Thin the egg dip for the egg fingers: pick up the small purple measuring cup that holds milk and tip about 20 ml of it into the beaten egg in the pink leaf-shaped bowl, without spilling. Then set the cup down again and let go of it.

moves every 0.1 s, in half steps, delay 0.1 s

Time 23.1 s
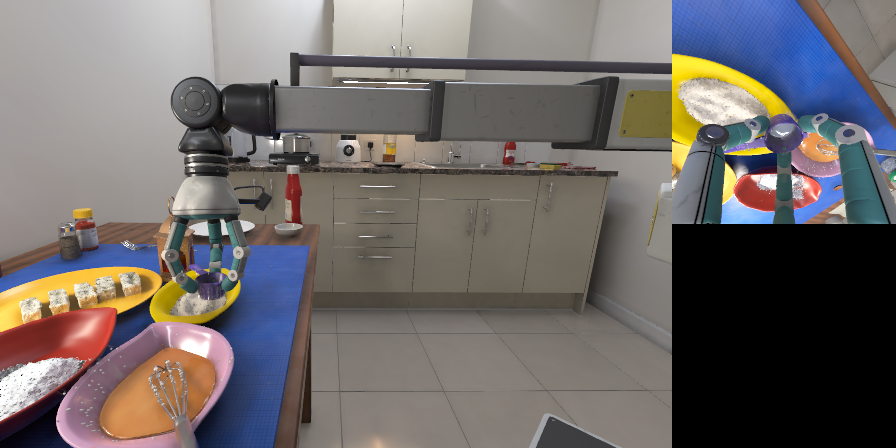C514 R452548369505598480518479404038t500473646i523513647m477514646e474488381

R512500602
R512500602
R510500602
R510500602
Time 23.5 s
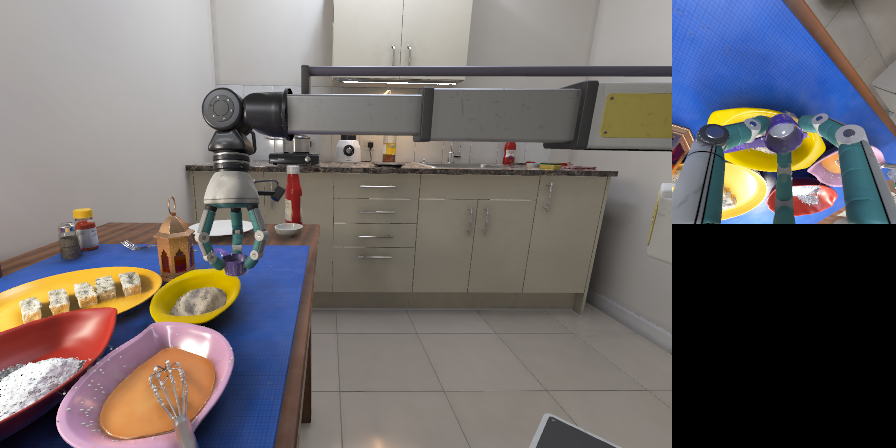C514 R454548391504598480518479404038t500473646i523513647m477514646e476488400

R510500602
R512500602
R511500600
R511500600
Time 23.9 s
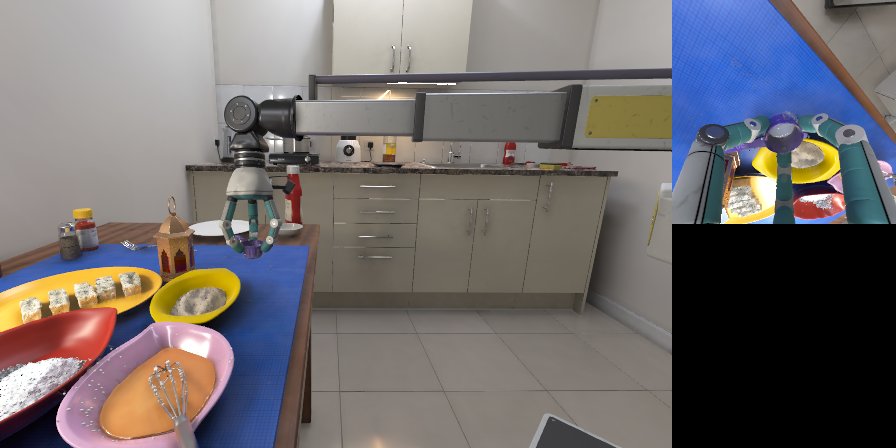C514 R456548413504598480518479404038t500473646i523513647m477514646e478488419

R510500602m503497499
R510500602
R512500602
R511500598
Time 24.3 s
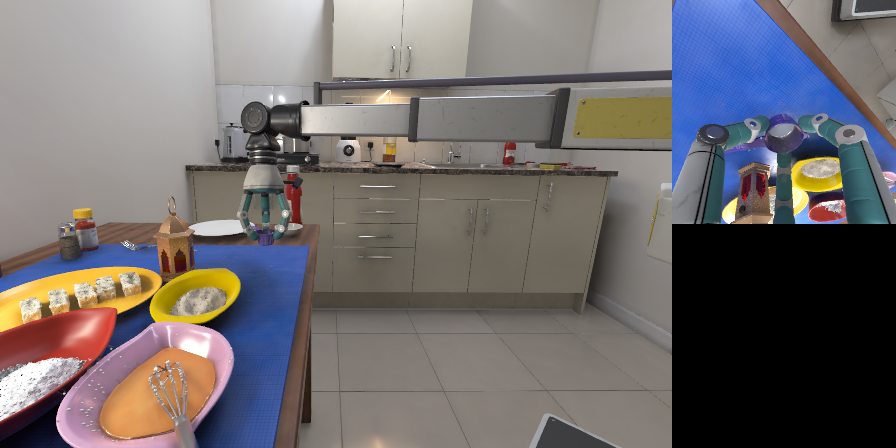C514 R458548435504598480518479404038t500473646i523513647m477514646e479488439

R510500580
R505500556
R504500530
hold
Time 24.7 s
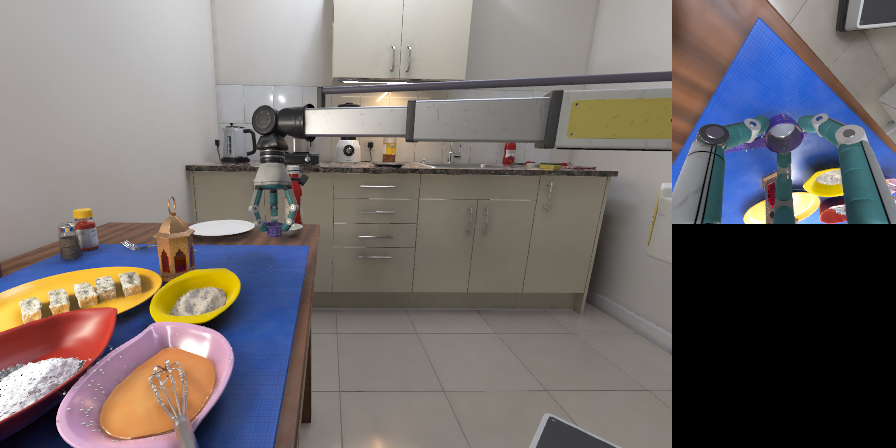C514 R460548450504598480518479404038t500473646i523513647m477514646e481488454

hold
hold
hold
R500506500e500506500
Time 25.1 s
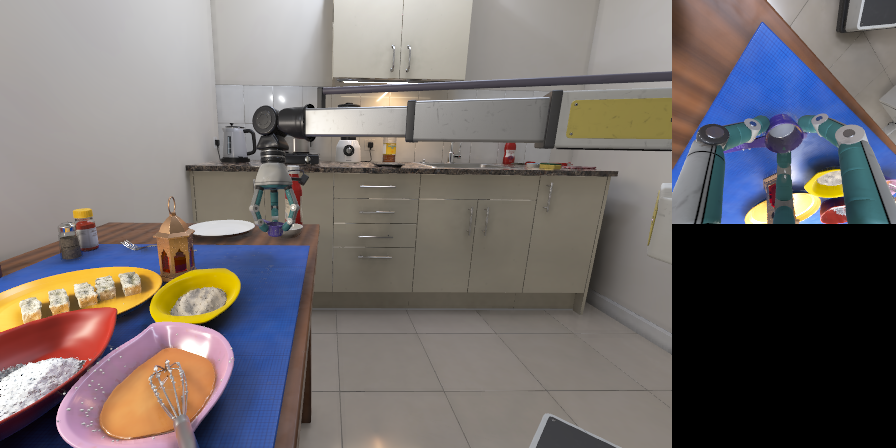C514 R460548451504598480518479404038t500473646i523513647m477514646e481488455

R500522500e500522500
R500538500e500538500
R500548500e500544500
R500548500e500546500
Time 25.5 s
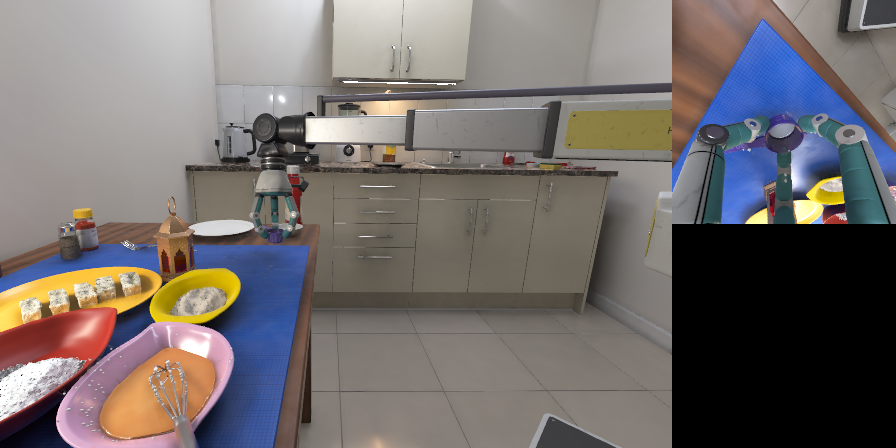C514 R460553451504598480518480404038t500473646i523513647m477514647e481492455

R500540500e498542500
R500526500e498526500
hold
hold
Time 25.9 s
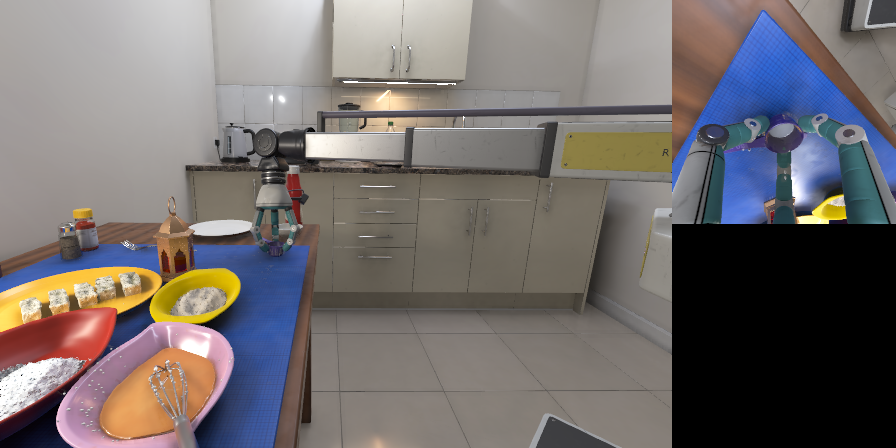C514 R460561451504598480518479404038t500473646i523513647m477514646e481500455

hold
hold
Rt500503499
Rt500501500i498499500m501499500
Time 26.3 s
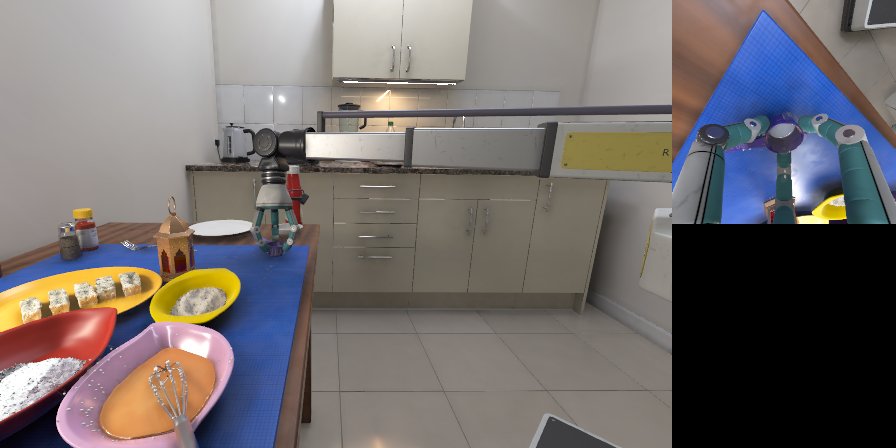C514 R460561451504598480518479404038t500473646i523513647m477514646e481500455

Rt500499500i501500500m499500500
hold
Rt500499500i501501500m499500500
Ri501501500m499501500
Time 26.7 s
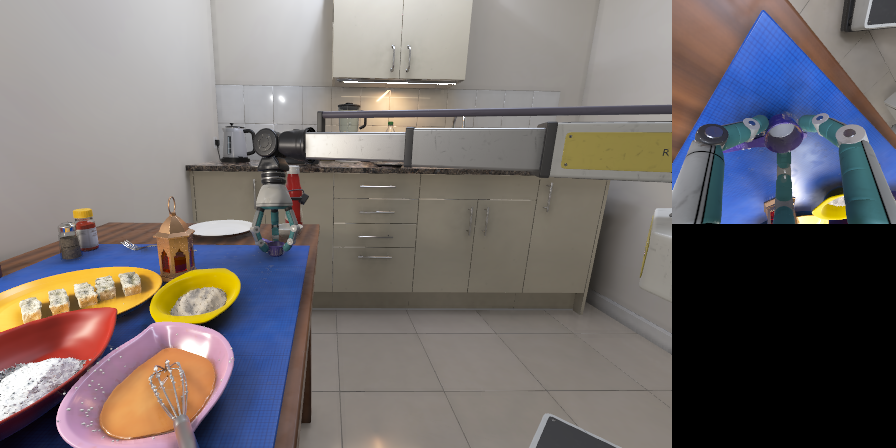C514 R460561451504598480518479404041t500471647i524514647m475514647e481500455

Rt500498500i502501500m498501500
Rt500495500i505503500m495503500
Rt500491500i508505500m493504500
Rt500492500i508504500m493504500
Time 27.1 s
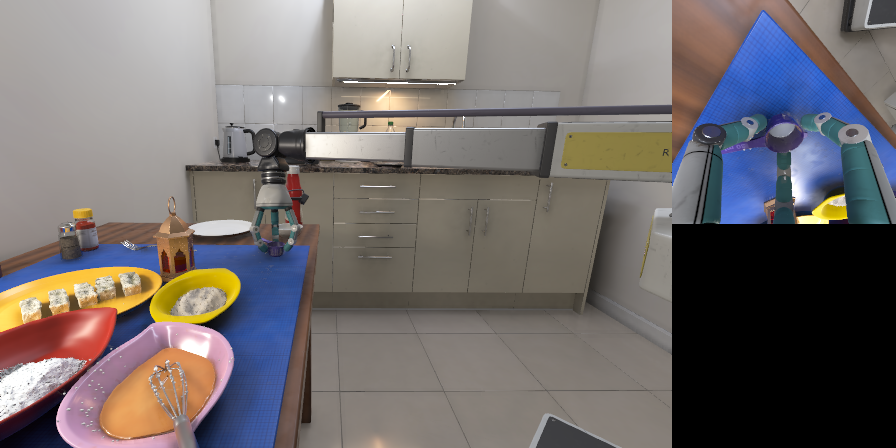C514 R460561451504598480518480404048t500468647i527516647m472516647e481500455

Ri505503500
hold
hold
hold
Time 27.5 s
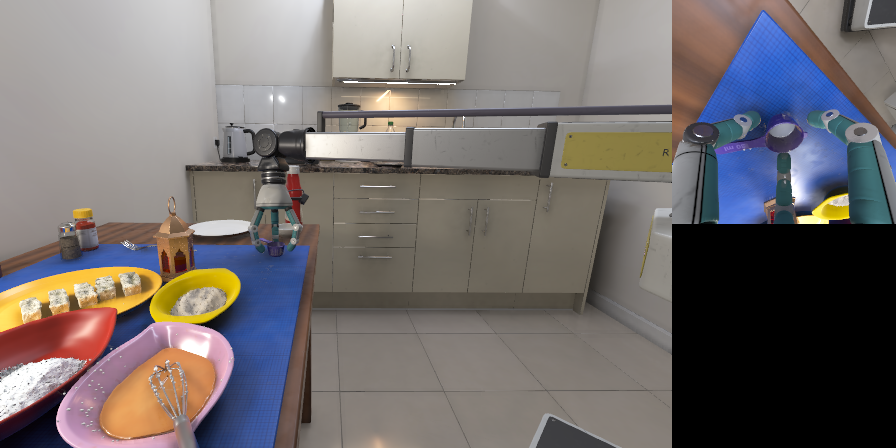C514 R460561451504598480518480404061t500461647i533519647m467519647e481500455

R500498500
R500492500e500492500
R500478500e500478500
R500462500e498464502
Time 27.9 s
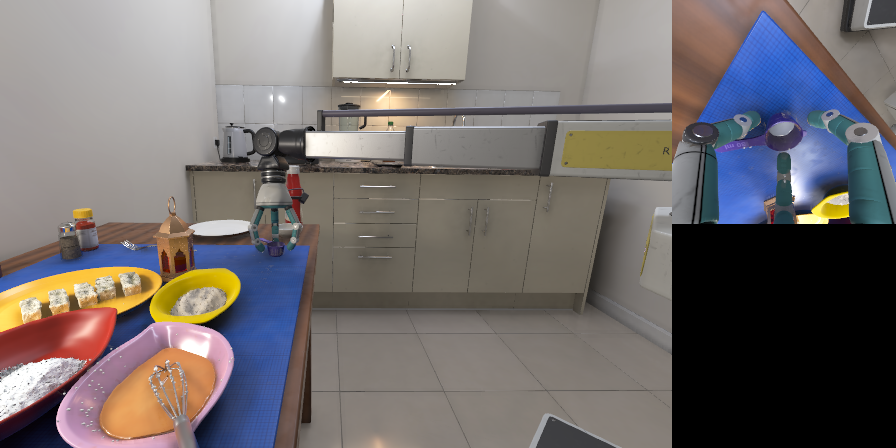C514 R460559451504598480518479404061t500461647i534519647m467519647e481500455

R500448500e499456504
R500440500e497454507
R500442500e499456504
R500442500e498456502
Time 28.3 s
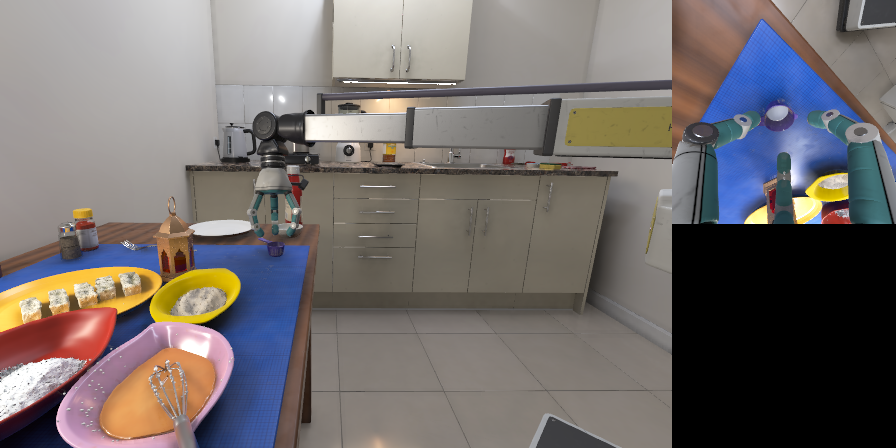C514 R460550451505598479518478404061t500461647i534519647m467519647e481491455

R500442500e500456502
R500444500e500456502
R500448500e500456500
R500458500e501458496
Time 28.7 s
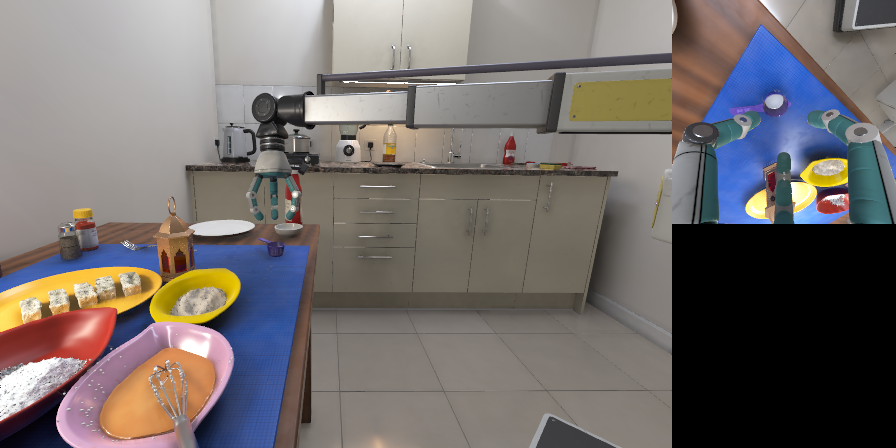C514 R460540451505598479518478404061t500461647i534519647m467519647e481481456

R500476500e502476498
hold
hold
hold
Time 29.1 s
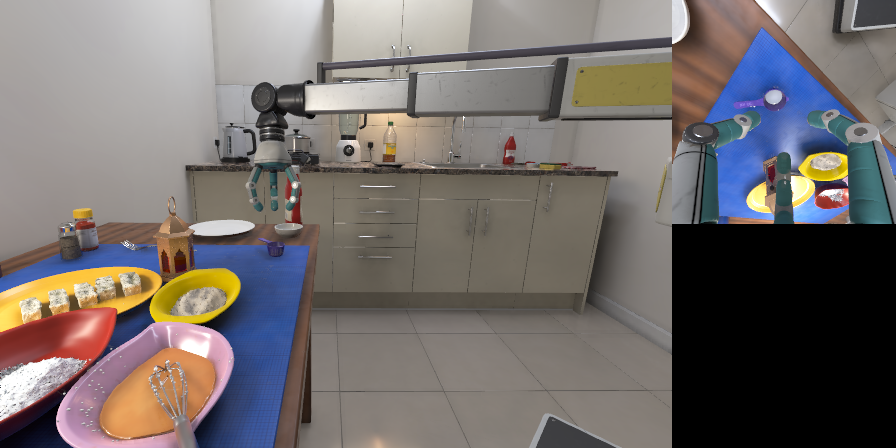C514 R460535451504598480518479404061t500461647i534519647m467519647e481475455

hold
hold
hold
hold
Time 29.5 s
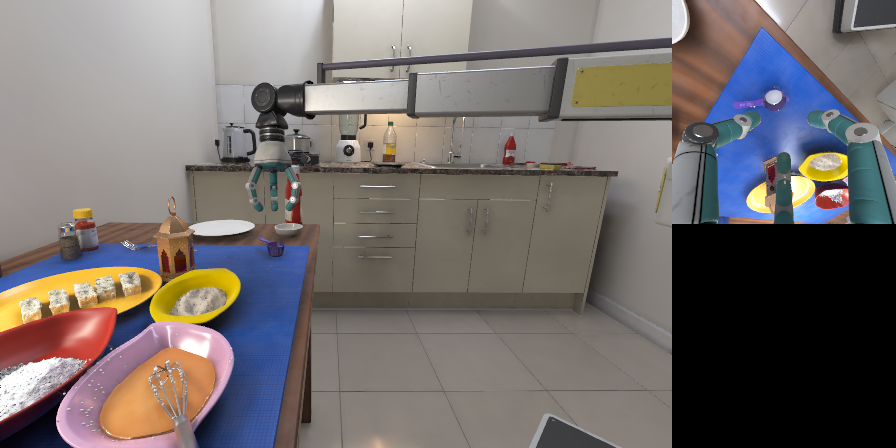C514 R460535451504598480518479404061t500461647i534519647m467519647e481475455

hold
hold
hold
hold
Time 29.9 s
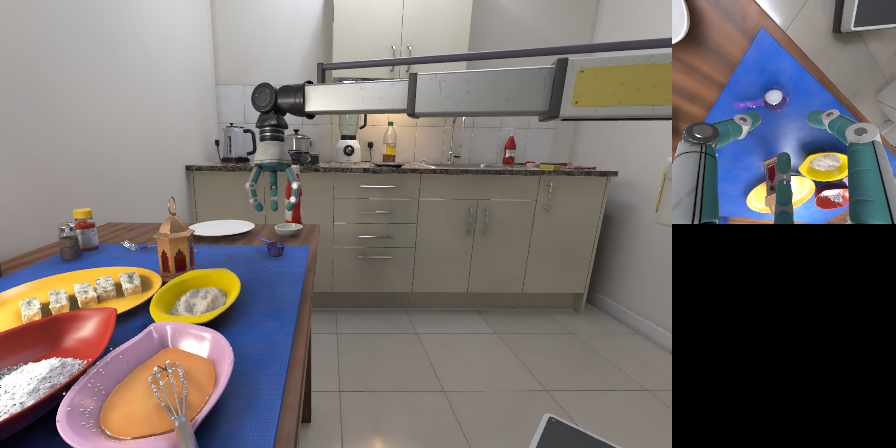C514 R460535451504598480518479404061t500461647i534519647m467519647e481475455

hold
hold
hold
hold
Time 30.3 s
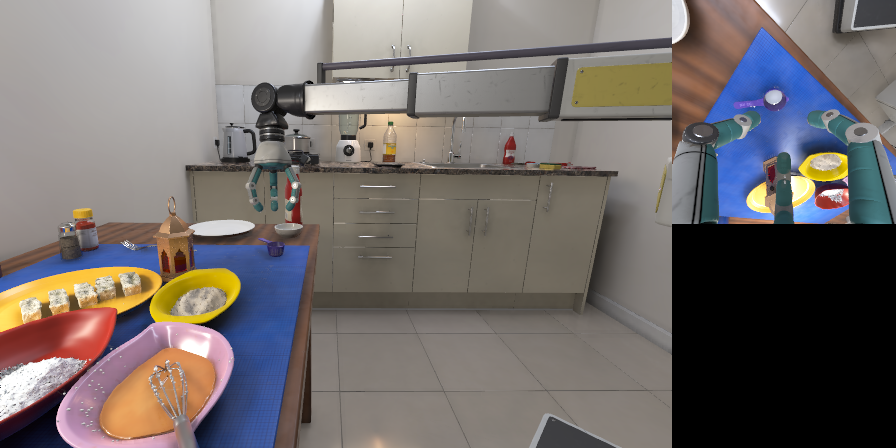C514 R460535451504598480518479404061t500461647i534519647m467519647e481475455

hold
hold
hold
hold
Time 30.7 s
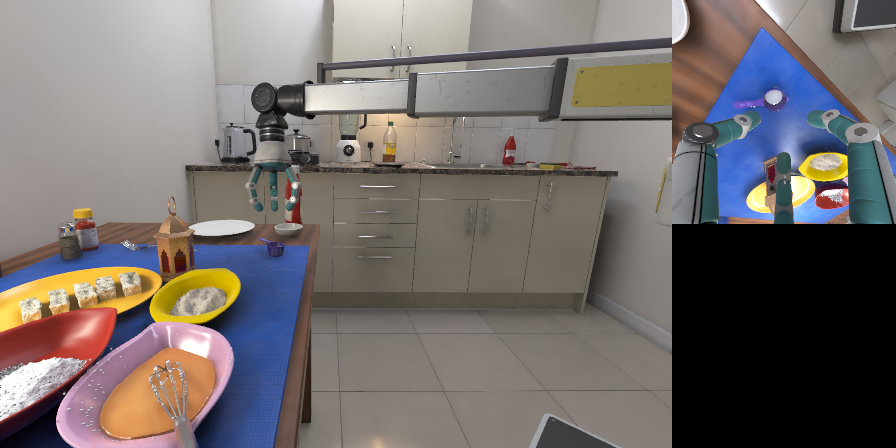C514 R460535451504598480518479404061t500461647i534519647m467519647e481475455

hold
hold
hold
hold
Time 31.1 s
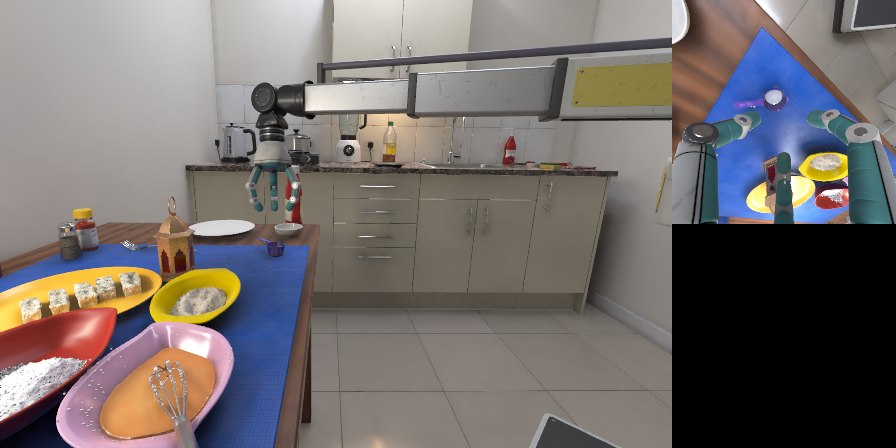C514 R460535451504598480518479404061t500461647i534519647m467519647e481475455

hold
hold
hold
hold
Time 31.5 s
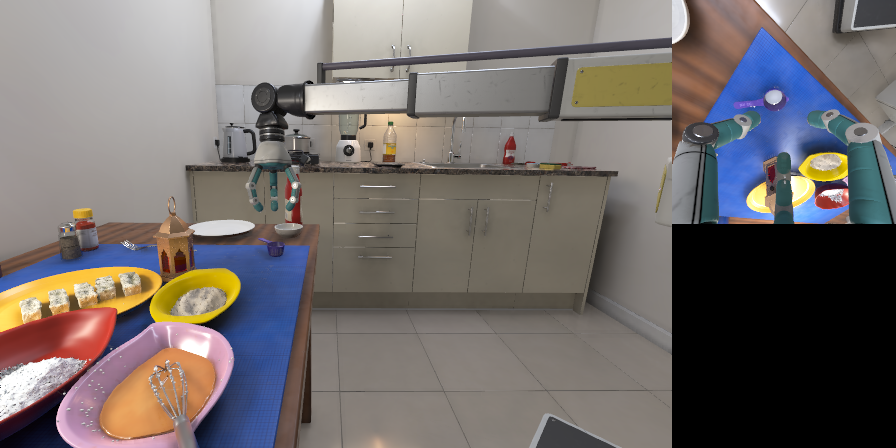C514 R460535451504598480518479404061t500461647i534519647m467519647e481475455

hold
hold
hold
hold
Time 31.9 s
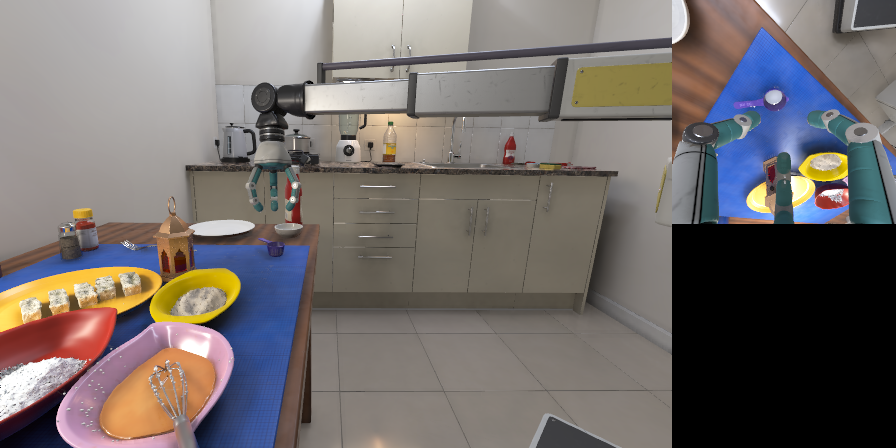C514 R460535451504598480518479404061t500461647i534519647m467519647e481475455

hold
hold
hold
hold
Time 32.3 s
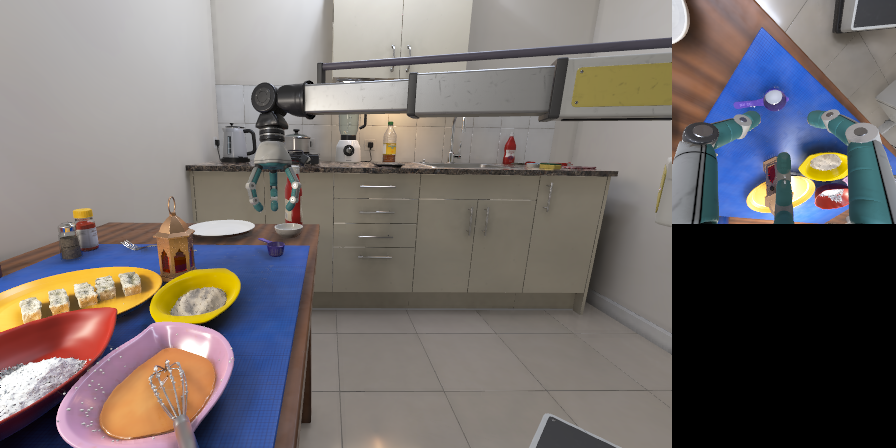C514 R460535451504598480518479404061t500461647i534519647m467519647e481475455

hold
hold
hold
hold
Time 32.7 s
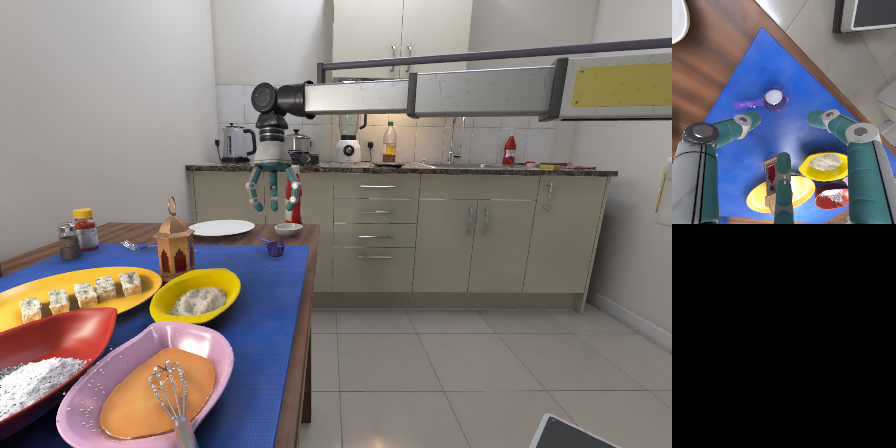C514 R460535451504598480518479404061t500461647i534519647m467519647e481475455

hold
hold
hold
hold
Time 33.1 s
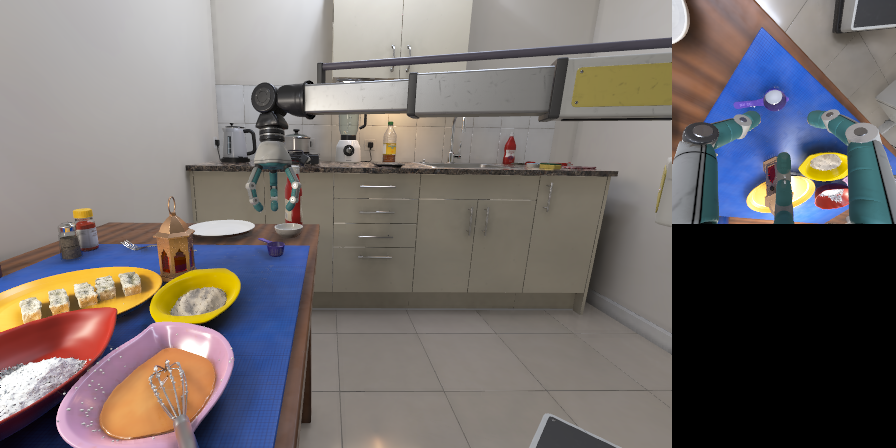C514 R460535451504598480518479404061t500461647i534519647m467519647e481475455

hold
hold
hold
hold
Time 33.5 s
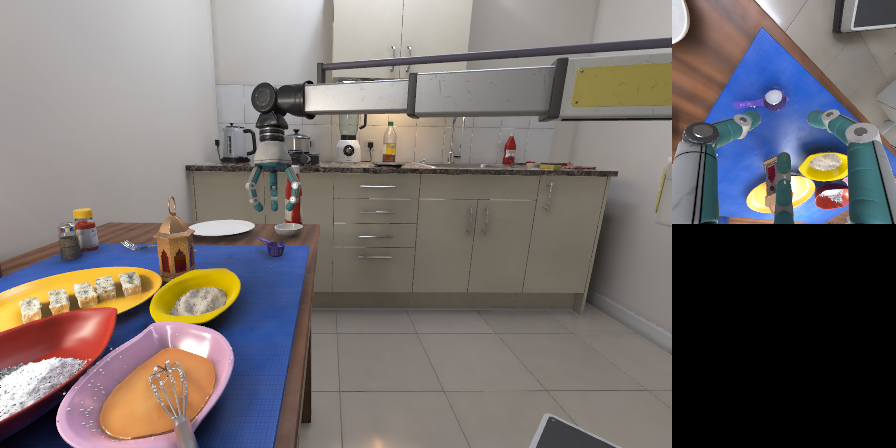C514 R460535451504598480518479404061t500461647i534519647m467519647e481475455

hold
hold
hold
hold
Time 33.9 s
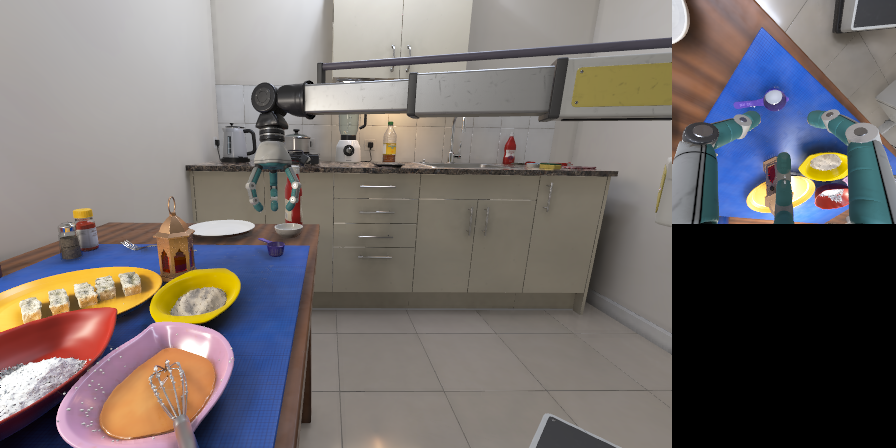C514 R460535451504598480518479404061t500461647i534519647m467519647e481475455

hold
hold
hold
hold
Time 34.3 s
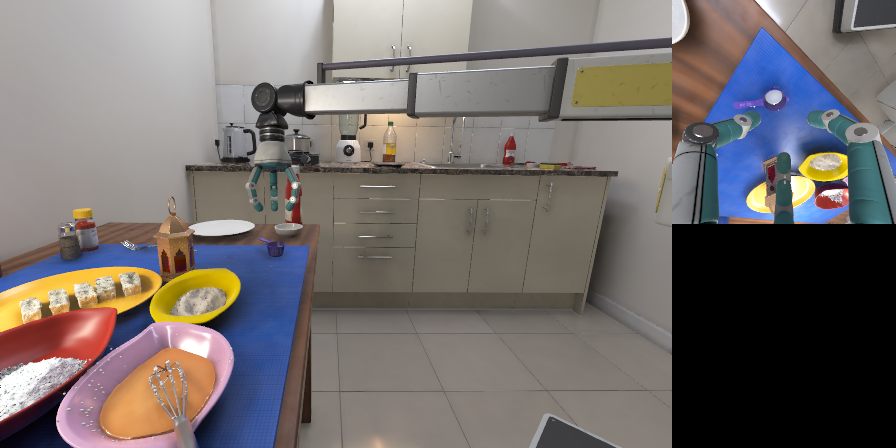C514 R460535451504598480518479404061t500461647i534519647m467519647e481475455

done
